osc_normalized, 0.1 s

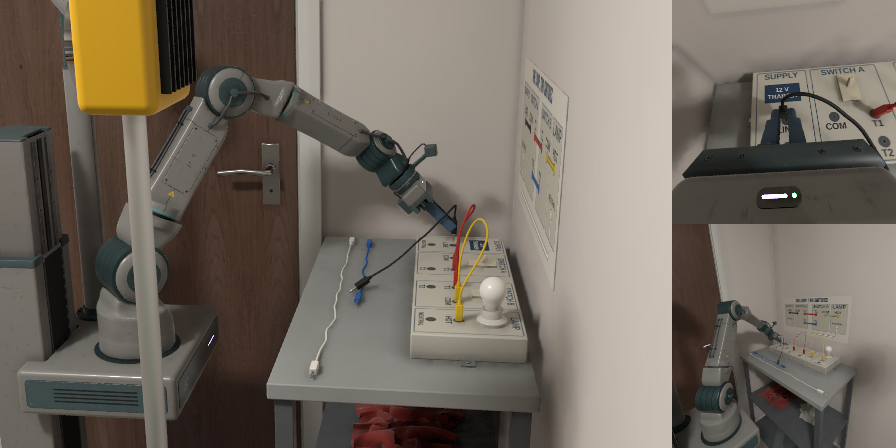R 668 278 951, 72 -1 -70, -1 -100 1, 11. Base. Camera 595 -1491 1482, -9 95 -29, 100 10 0

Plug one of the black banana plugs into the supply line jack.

[0.000, -0.006, -0.013, 0.000, 0.000, 0.000, 1.00, 0.000, 0.000, 0.000]
